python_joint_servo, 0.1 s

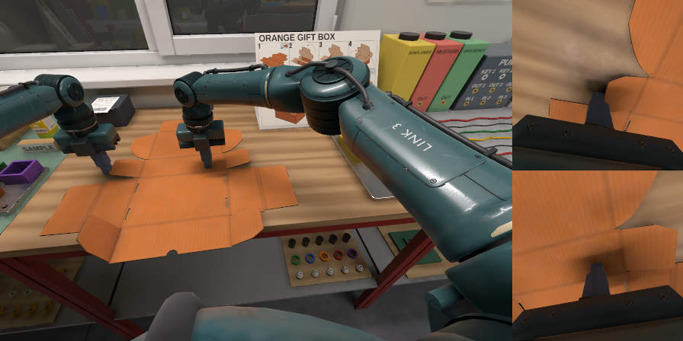R joints 96 1 -113 47 110 -78 52, 588 -30 815, 0 -1 -100, -15 -99 1, 0. L joints 91 21 -99 44 96 -86 14, 629 227 825, 0 1 -100, -15 -99 -1, 0. Torso joints 277. Base. Camera 108 -24 1211, 70 -21 -68, -29 -96 0
right.servo_j([1.684, 0.015, -1.980, 0.827, 1.928, -1.359, 0.906])
right.gripper.move(0.000)
left.servo_j([1.591, 0.362, -1.720, 0.760, 1.679, -1.496, 0.245])
left.gripper.move(0.000)
torso.move(0.277)
base.move(0.000, 0.000, 0.000)

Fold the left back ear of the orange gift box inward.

right.servo_j([1.677, 0.014, -1.983, 0.824, 1.927, -1.355, 0.902])
left.servo_j([1.629, 0.347, -1.744, 0.769, 1.717, -1.513, 0.261])
torso.move(0.275)
